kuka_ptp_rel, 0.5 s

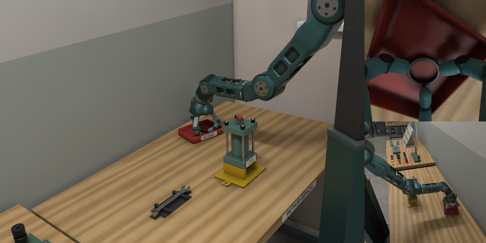R joints -27 31 56 -12 -49 -161, 567 225 13, 0 0 -100, -98 -22 0, 45, tips 0 -32 139, 26 15 137, -26 15 137. Torso joints 710. Base. Camera -822 744 729, 87 -27 -41, -33 -94 -7

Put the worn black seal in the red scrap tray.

PTP_REL {A1 0.01, A2 -0.83, A3 8.62, A4 1.19, A5 -7.62, A6 -1.97}
GRIP(56.4)
SET_thumb({thumb_x 0.0, thumb_y -2.4, thumb_z 2.8})
SET_index({index_x 4.7, index_y 2.7, index_z 6.3})
SET_middle({middle_x -3.6, middle_y 2.6, middle_z 5.3})
